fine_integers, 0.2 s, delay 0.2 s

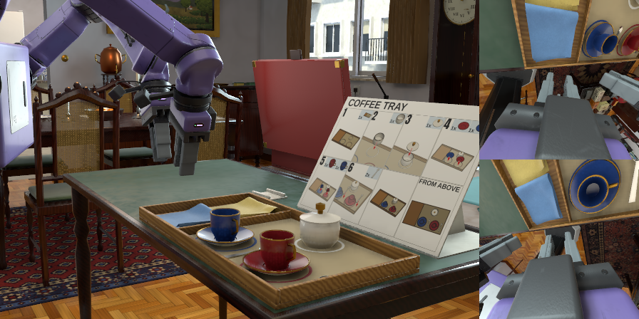R 467 -243 154, -8 35 -93, 21 -91 -35, 24. L 432 -117 154, 7 -32 -95, 21 -92 33, 24. Base. Camera 376 -1289 342, 18 97 -17, 98 -19 0
46747,-24339,15414,-27630,-3149,596,2407,43166,-11743,15445,27929,3196,515,2382,0,0,0

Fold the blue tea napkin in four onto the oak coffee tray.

done
